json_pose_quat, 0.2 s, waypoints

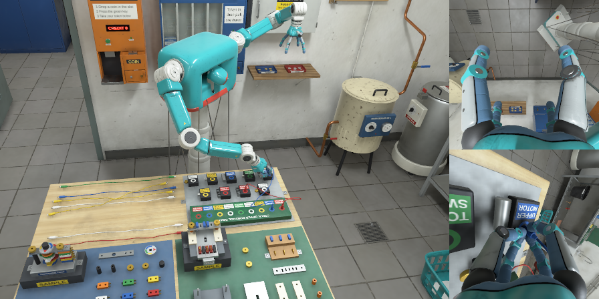R 523 -77 45, 34 52 -78, 87 14 47, 3, tips 0 -4 120, 15 0 123, 0 12 122, -6 0 123. L 328 425 533, 0 0 -100, 0 -100 0, 126, tips 0 73 123, 73 0 123, 0 -73 123, -73 0 123. Base. Camera 1132 -1393 1267, -45 66 -60, 81 59 4
{"right": {"position": [0.523, -0.077, 0.045], "rotation": [0.021, -0.567, -0.755, -0.330], "gripper": 0.003, "thumb": [0.000, -0.004, 0.120], "index": [0.015, 0.000, 0.123], "middle": [0.000, 0.012, 0.122], "ring": [-0.006, 0.000, 0.123]}, "left": {"position": [0.328, 0.425, 0.533], "rotation": [0.000, -1.000, 0.000, 0.001], "gripper": 0.126, "thumb": [0.000, 0.073, 0.123], "index": [0.073, 0.000, 0.123], "middle": [0.000, -0.073, 0.123], "ring": [-0.073, 0.000, 0.123]}, "base": [0.000, 0.000, 0.000]}

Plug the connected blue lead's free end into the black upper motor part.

{"right": {"position": [0.521, -0.078, 0.046], "rotation": [0.022, -0.567, -0.755, -0.330], "gripper": 0.006, "thumb": [0.000, -0.007, 0.119], "index": [0.017, 0.000, 0.122], "middle": [0.000, 0.014, 0.121], "ring": [-0.008, 0.000, 0.122]}, "left": {"rotation": [0.000, -1.000, 0.000, 0.000]}}
